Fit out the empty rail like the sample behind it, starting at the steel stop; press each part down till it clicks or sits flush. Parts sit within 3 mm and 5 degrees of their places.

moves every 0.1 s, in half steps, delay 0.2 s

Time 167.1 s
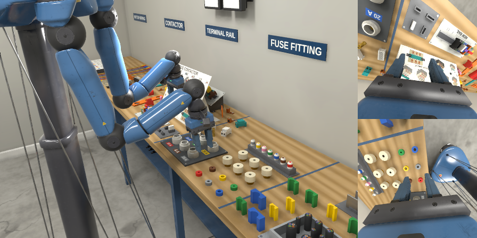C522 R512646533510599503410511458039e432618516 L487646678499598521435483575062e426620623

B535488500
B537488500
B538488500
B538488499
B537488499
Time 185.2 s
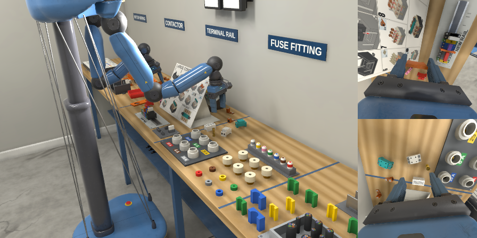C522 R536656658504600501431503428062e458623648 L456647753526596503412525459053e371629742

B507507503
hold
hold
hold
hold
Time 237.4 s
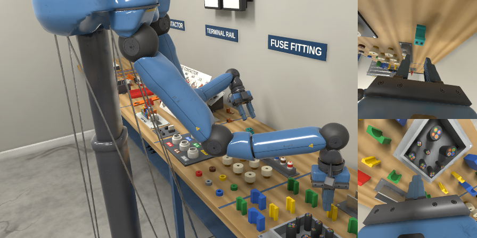C522 R590664460500600500403500524000e514613483 L568661632521582448594498535037e490626619

L500512500533500513500
L500510500533500511500
L500508502533500511500
L498508502533500513500
L498508502533500513500
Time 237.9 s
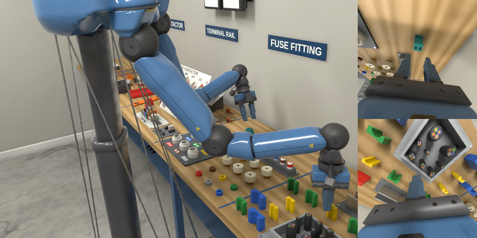C522 R590664460499600500403500524000e514613483 L568664632512596473594498534037e491627615

L500508502533500511500
L500508502533500511500
L500506502533500513500
L500504500533500513500
L498504500533500511500
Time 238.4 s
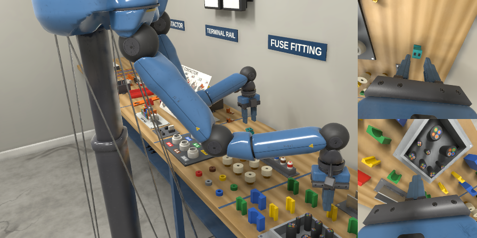C522 R590664460499600500403500524000e514613483 L568666633498600509594499534037e493627611

L498506502531500511500
L498504502531500513500
L500502502533500513500
L500502500533500511500
L498502500533500511500
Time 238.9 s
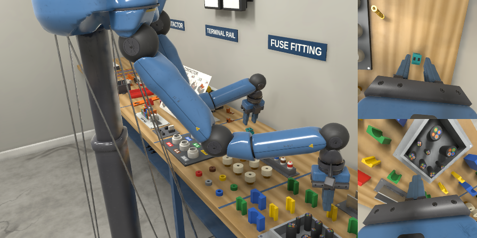C522 R590664460499600500403500524000e514613483 L568667633487592536594500534037e497626607

L498502500533500513500
L500500500533500513500
L500500500527500511500
L500500500520500506500
L500500500514500503500
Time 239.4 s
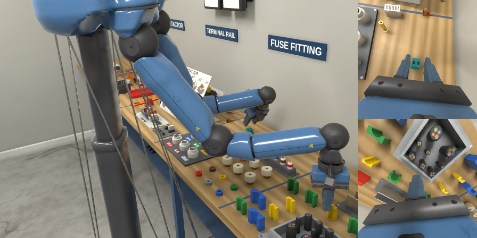C522 R590665460499600500403500524000e514613483 L568668633477574563594500534037e501624603

hold
hold
hold
hold
hold
hold
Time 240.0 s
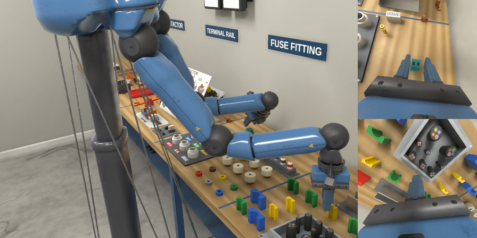C522 R590665460499600500403500524000e514613483 L568668633476571567594500534037e502624602

hold
L500512500
L498524500
L498528500
L500530500
L500528498
L500524500
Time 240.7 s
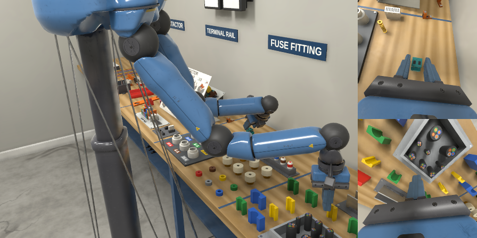C522 R590664460499600500403500524000e514613483 L568675633476571567594500534037e503624602

L500514500
hold
hold
L500500500500498500464
hold
hold
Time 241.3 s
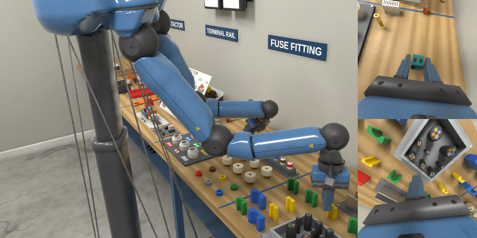C522 R590664460499600500403500524000e514613483 L568678633476571566594500534037e503624602

hold
hold
hold
hold
hold
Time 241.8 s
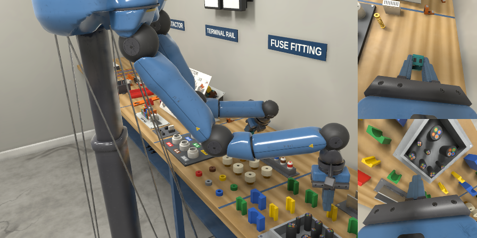C522 R590664460499600500403500524000e514613483 L568678633476571566594500535028e504623602

L500476500500502500500
L500452500500502498500
L502428500501504492500
L502414502499506486500
L500428504489504485500
L499454506477504488500
